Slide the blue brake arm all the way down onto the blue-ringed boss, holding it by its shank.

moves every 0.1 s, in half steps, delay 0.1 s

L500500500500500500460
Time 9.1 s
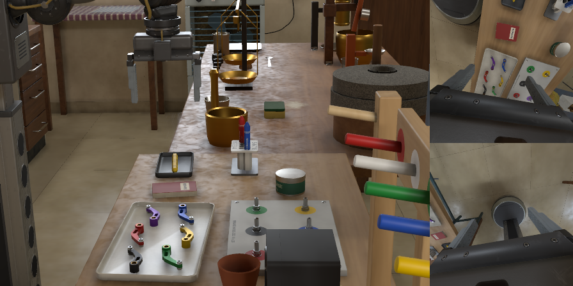C519 R347574557500600500400500499110e298473592 L475586585500600500600500501110e490496641

L500504497503500500460
L504512492504502499460
L509526479510504499460
L514542464516506500500
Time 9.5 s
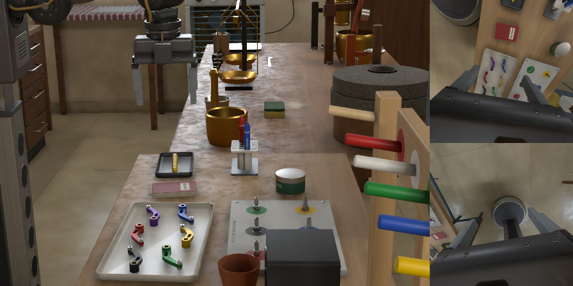C519 R347574558500600500400500499110e298473592 L476589583500600503600500499079e489496636

R499500498 L521552456520508499500
L522556452521508500500
L519552455518508500500
L516544463516506500500
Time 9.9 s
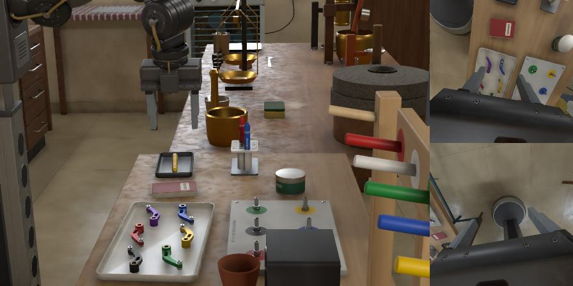C519 R347574557500600500400500499110e298473592 L480600574501598518600501494068e482498615

L512532474512506498500
L508520485506504498500
L504510492
L502502499500500500500
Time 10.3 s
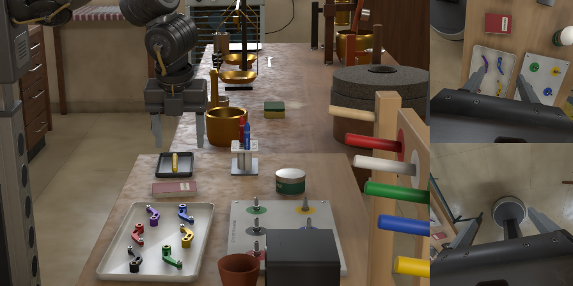C519 R347574557500600500400500499110e298473592 L482605570502597524600500491068e478501605

hold
hold
L500500500
R500502500 L500502500
R500510500e500510500 L500510500e499510498
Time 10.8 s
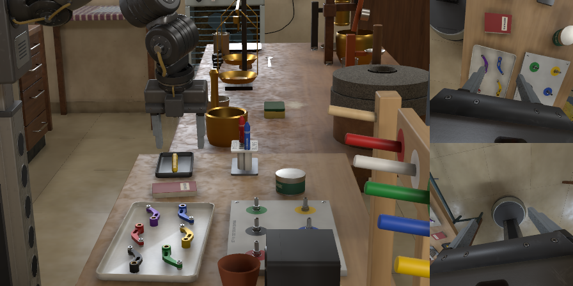C519 R347574557500600500400500499110e298473592 L482605570502597524600500491068e478501605

R500524500e500524500 L498524501e499524498
R498540501e500538500 L498540501e499540498
R500552500e502548496 L500552500e500550497
R500556500e502550496 L500556500e502552496
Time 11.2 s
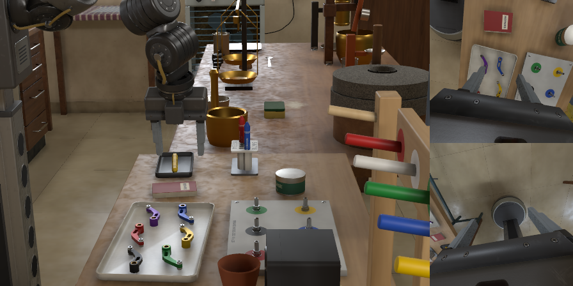C519 R347580557500600500400500499110e298480592 L482611570502597524600500491068e478508605

R500548500e500546497 L500548500e500548497
R498542501e500542500 L500542500e500544500
R498540501e498542501 L498538501e500542500
R498544501e500544500 L498542501e500544500
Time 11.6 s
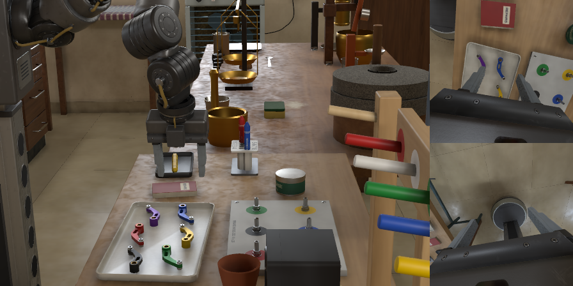C519 R347590557500600500400500499110e298489592 L482621570502597524600500491068e478517605

R500544500e500544500 L500544500e499544498
R500538500e500542503 L500540500e500542500
R500526500e498534507 L500526500e497534503
hold
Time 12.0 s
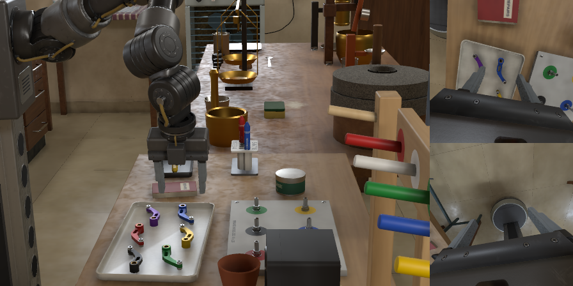C519 R347598557500600500400500499110e298497592 L482629570502597524600500491068e478526605

hold
hold
hold
hold
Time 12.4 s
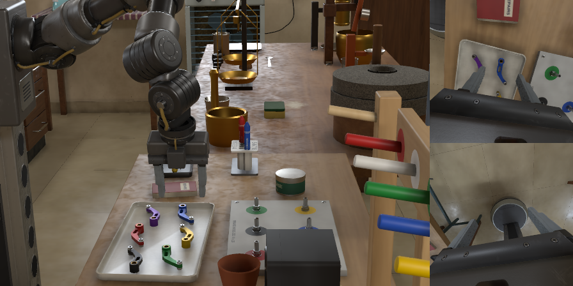C519 R347599558500600500400500499110e298498592 L482630570502597524600500491068e478526605

hold
hold
hold
L498512504500500500461
L498522507500498500500
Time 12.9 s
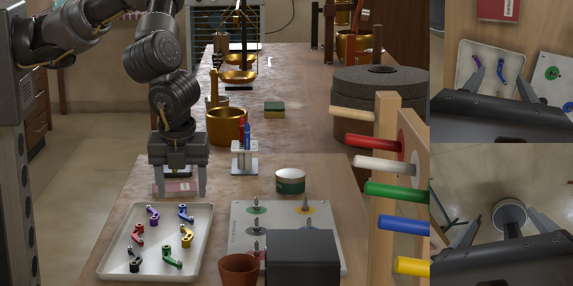C519 R347599557500600500400500499110e298498592 L482630570502597524600500491068e478526605

L498532510
L498534510500498500500
L498534507
L498530504
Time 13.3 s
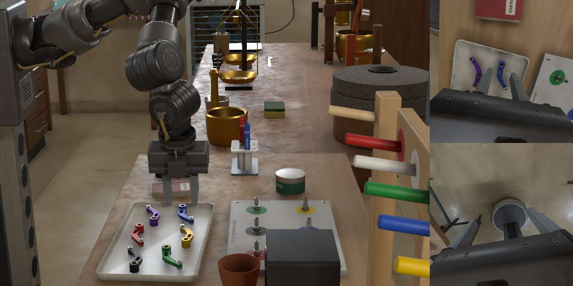C519 R347599557500600500400500499110e298498592 L482636572502597524600500493029e480530604

L498524501
L500516500
hold
hold
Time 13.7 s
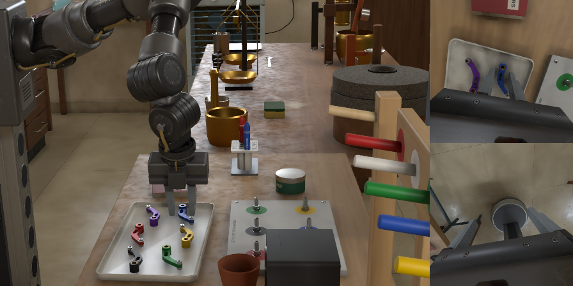C519 R347599557500600500400500499110e298498592 L482641572502597524600500493029e480532603

hold
L498500501500500500471
hold
hold
hold
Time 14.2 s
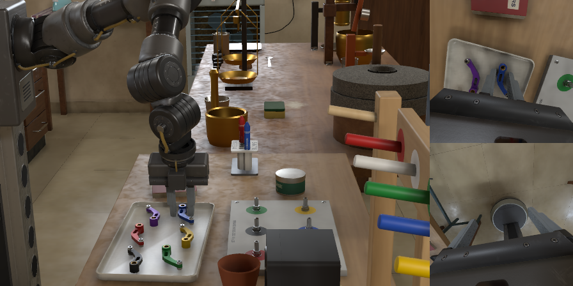C519 R347599557500600500400500499110e298498592 L481641572502597524600500493013e480532604

R500500500
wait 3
L500486500
L502470499
L507444496
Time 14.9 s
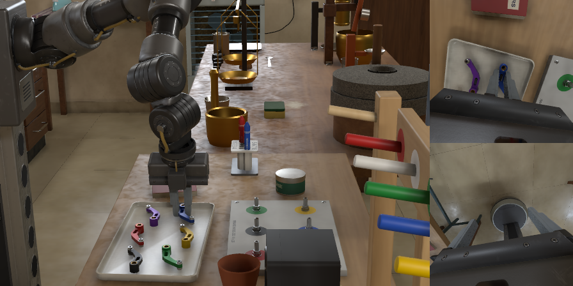C519 R347599557500600500400500499110e298498592 L482639572502597524600500493012e480531604

L518426493500504500500
L531436490500526500500
L542460485500552500500
L557484481500574500500
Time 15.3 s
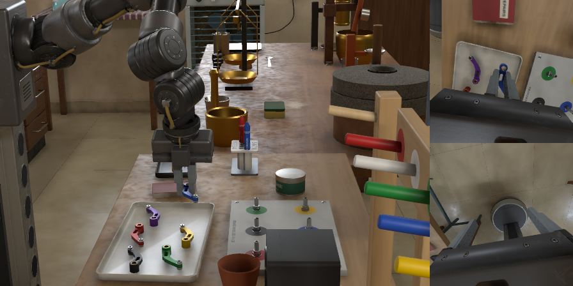C519 R347599558500600500400500499110e298498592 L486627570504597523598501481012e477524606

L566494476499582498500
L572500473499586498500
L573498472499586498500
L576498469497588500500
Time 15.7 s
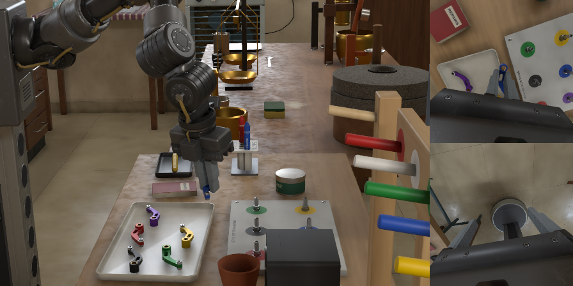C519 R347599557500600500400500499110e298498592 L499626565516597517572501431012e474522604

L573498469498586501500
L575500468498588501500
L573500469500588500500
L572500470497586500500
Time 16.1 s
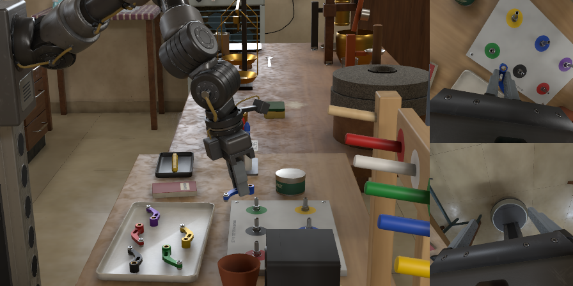C519 R347599557500600500400500499110e298498592 L515626559521598505519501402012e475523604

L571500469497588500500
L568500471498586501500
L559502474500582500500
L543502479500574500500
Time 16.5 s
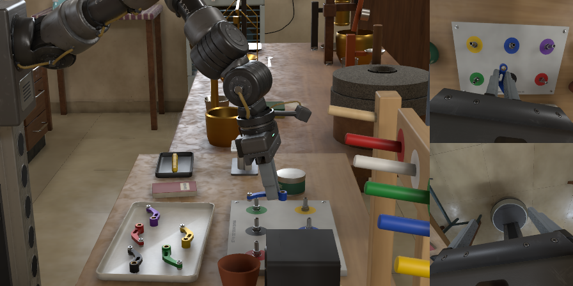C519 R347599557500600500400500499110e298498592 L529626553520598492460500408012e478528604

L528504487500562500500
L526510491498540501500
L531518490
L523522491
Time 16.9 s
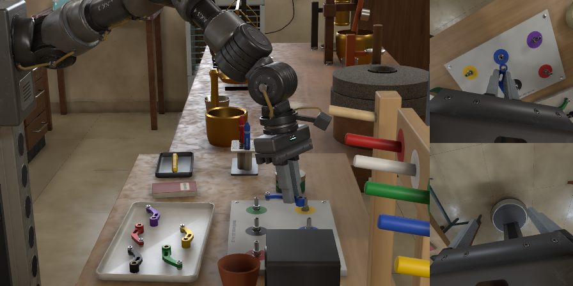C519 R347599557500600500400500499110e298498592 L535627550515598485430500429012e481534604

L512520495499500498500
L502512499
hold
hold
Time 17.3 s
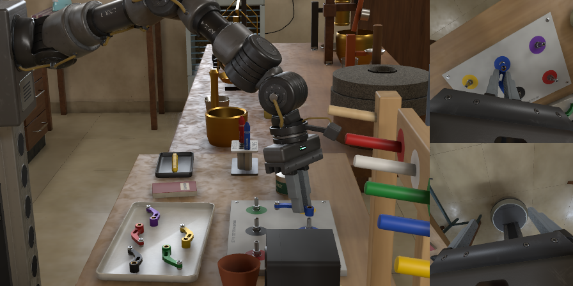C519 R347599557500600500400500499110e298498592 L538631549515598485429500429012e481537603

hold
hold
hold
hold
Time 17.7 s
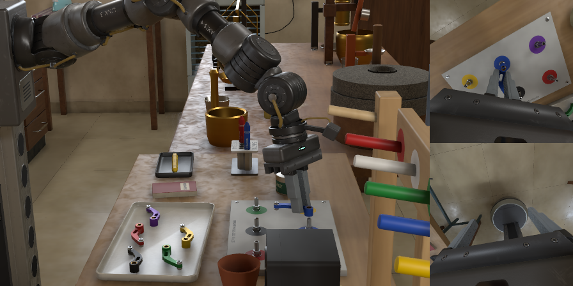C519 R347599557500600500400500499110e298498592 L538631549515598485429500429012e481537603

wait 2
L500502500
L500506500
L500508500
L500506500
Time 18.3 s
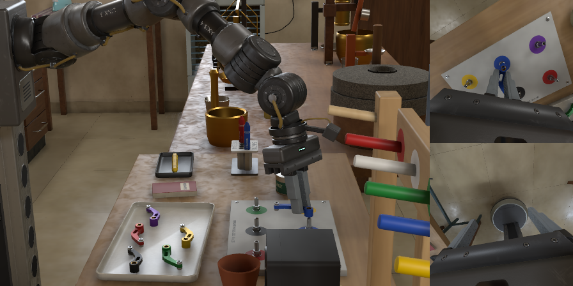C519 R347599557500600500400500499110e298498592 L538632549515598485429500429012e482537603

L500506500
L500506500
hold
hold
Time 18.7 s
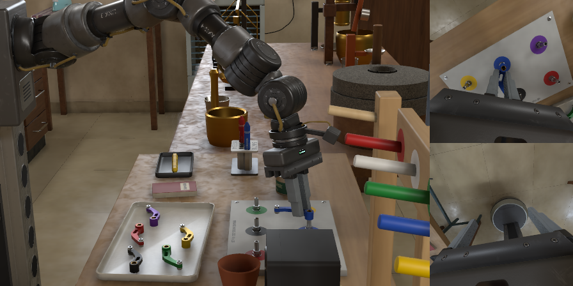C519 R347599557500600500400500499110e298498592 L538633549516598485429500429012e482538602

L498500501
hold
hold
L498504501
L498510501
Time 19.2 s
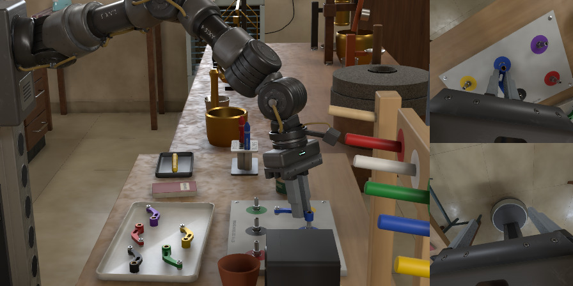C519 R347599557500600500400500499110e298498592 L538633549516598485429500429012e482538602

L498514501
L498514501
L498516501
L498514501
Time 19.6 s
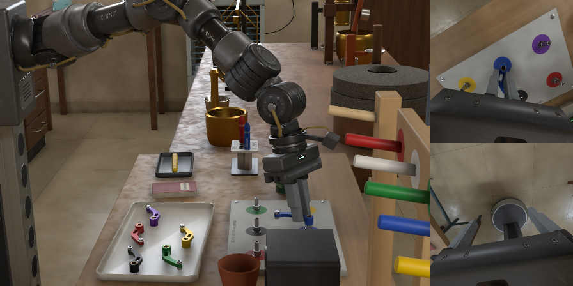C519 R347599557500600500400500499110e298498592 L538636549516597484429500429012e482540602

L498510501
hold
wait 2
L498504501501500502516
L498502501
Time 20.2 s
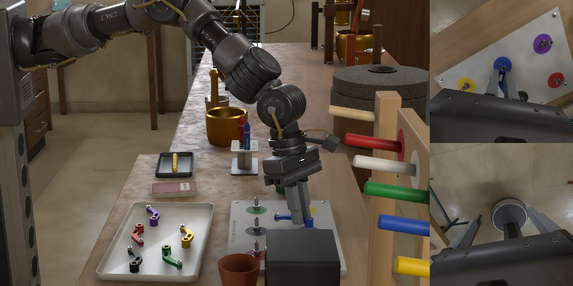C519 R347599557500600500400500499110e298498592 L538636549516597484429500429012e482540602

hold
L500498500501500502500
hold
hold
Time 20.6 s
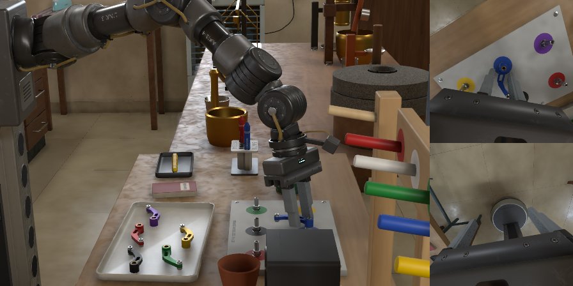C519 R347599557500600500400500499110e298498592 L538637549515598485429500429028e482541602

L500492500
L500480500
L498462501
L494444505
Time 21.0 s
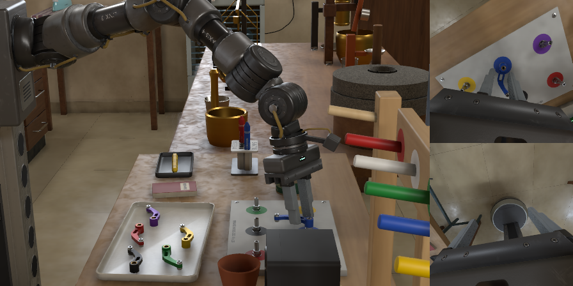C519 R347599557500600500400500499110e298498592 L538634549515598485429500429028e482538602

L488428510
L483420514
L485426516
L488442513
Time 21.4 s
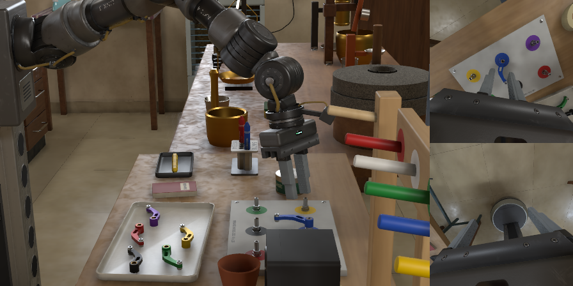C519 R347599557500600500400500499110e298498592 L535620551515598485429500429028e479526607

L492460509
L495476504
L498488501
hold
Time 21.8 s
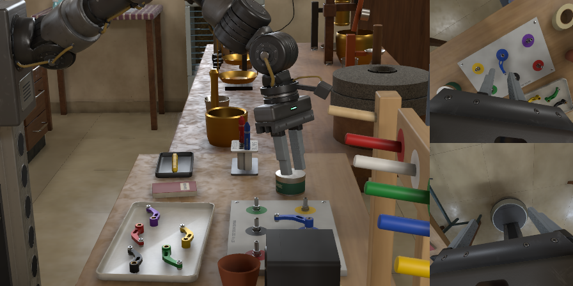C519 R347599557500600500400500499110e298498592 L534612553515598485429500429028e478522609

hold
hold
hold
hold
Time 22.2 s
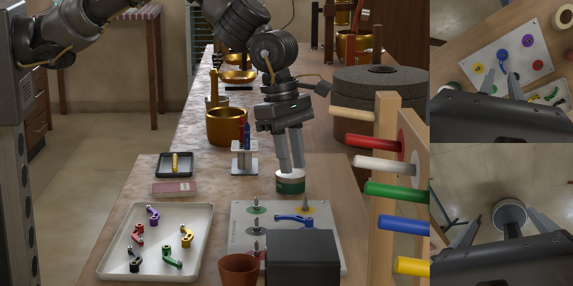C519 R347599557500600500400500499110e298498592 L534612553515598485429500429028e478522609

hold
hold
hold
hold
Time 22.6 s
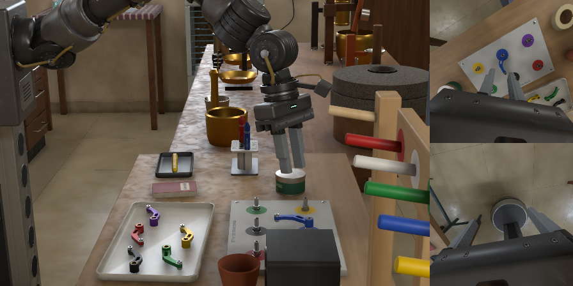C519 R347599557500600500400500499110e298498592 L534612553515598485429500429028e478522609

done
